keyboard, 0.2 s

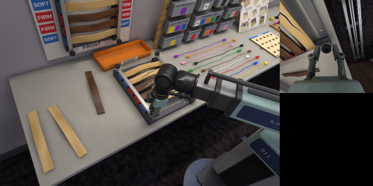R 158 671 449, 0 100 0, 17 0 -99, 39. Base. Camera 1517, 11 77 63, 99 -14 0

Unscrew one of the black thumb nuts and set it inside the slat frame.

> q7 x39
